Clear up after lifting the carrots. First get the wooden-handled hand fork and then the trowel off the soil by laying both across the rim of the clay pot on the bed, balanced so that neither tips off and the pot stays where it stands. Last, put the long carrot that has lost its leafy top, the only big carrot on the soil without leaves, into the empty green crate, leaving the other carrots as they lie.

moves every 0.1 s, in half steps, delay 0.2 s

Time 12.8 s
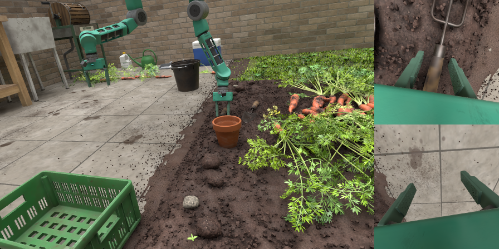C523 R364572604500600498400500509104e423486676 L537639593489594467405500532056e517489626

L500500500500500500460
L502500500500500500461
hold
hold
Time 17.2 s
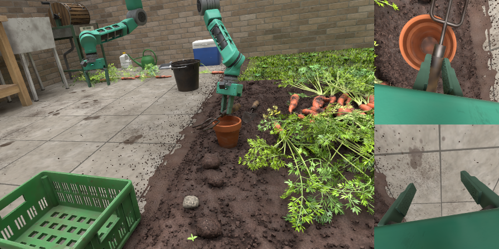C523 R364571604500600498400500509104e423486676 L531607516476595479433500575024e529484599

L500512500
L500510500
hold
hold
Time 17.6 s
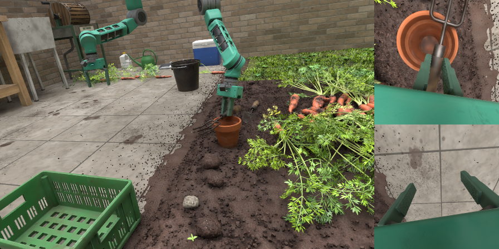C523 R364571604500600498400500509104e423486676 L531609516476595479433500575024e530484596

L500502500500500502517
hold
hold
hold
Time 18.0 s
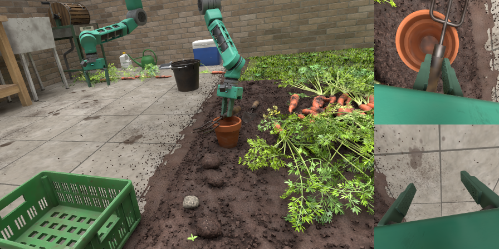C523 R364571604500600498400500509104e423486676 L531610516476595479433500575024e530483595

hold
hold
hold
hold
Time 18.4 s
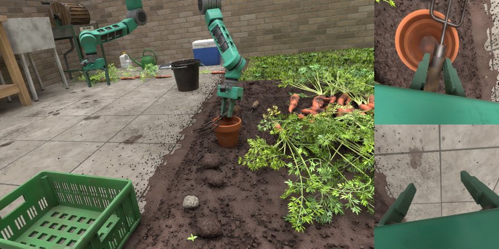C523 R364572604500600498400500509104e423486676 L531610516475595479433499575038e530483595

hold
L500482500
L502456500
L505428503
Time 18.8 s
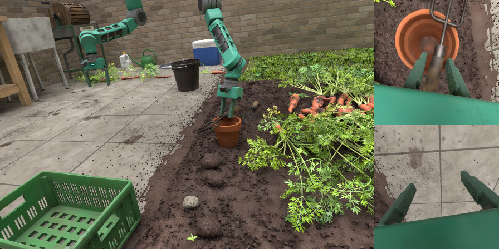C523 R364571603500600498400500509104e423486676 L531609516475595479433499575041e530484596

L507412509
L510416511e483510567
L509432507e489506548
L507460503500500500500e494504527
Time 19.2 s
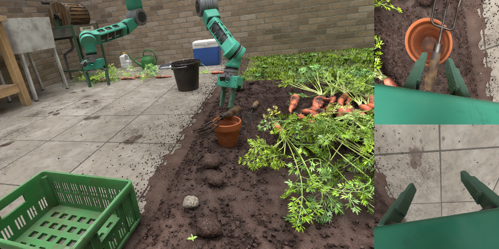C523 R364572604500600498400500509104e423487676 L532594517476595478433500574041e527486610

L502482500
L500496500
hold
hold
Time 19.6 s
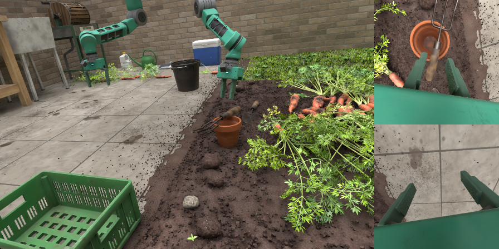C523 R364571603500600498400500509104e423487676 L533589518476595478433500574041e526487613

B500501502
B500508511
B500518526
B499529543
